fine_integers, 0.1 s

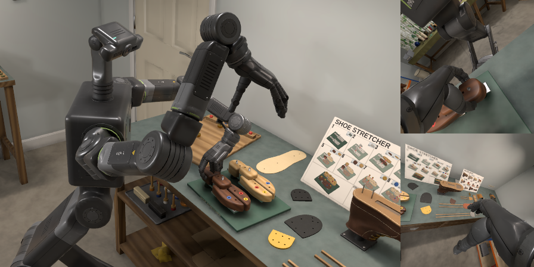R 423 -306 578, 0 0 -100, 100 0 0, 96, tips 15 -12 123, 21 106 124, 4 106 125, -13 107 122, -28 104 102. L 381 157 85, 0 1 -100, 86 51 0, 52, tips 14 -13 124, 24 -80 125, 7 -80 126, -10 -43 56, -22 -42 50. Base. Camera 212 -1266 1022, 7 88 -47, 100 -5 6
42259,-30648,57811,-22197,-22218,34,9600,1497,-1203,12307,2111,10564,12424,396,10632,12533,-1253,10667,12163,-2814,10435,10223,38087,15668,8510,-15512,-27212,-133,5231,1438,-1276,12437,2376,-7993,12518,681,-8022,12557,-1006,-4302,5568,-2203,-4208,5050,0,0,0

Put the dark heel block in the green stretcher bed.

42277,-30652,57810,-22206,-22224,37,9600,1492,-1200,12307,2113,10562,12425,393,10631,12533,-1256,10666,12164,-2816,10434,10224,38049,15650,7845,-15521,-27216,-147,3779,1613,-3980,11916,2260,-6555,12309,639,-6711,12298,-1019,-4328,5558,-2166,-4209,5042,-3,-3,-1
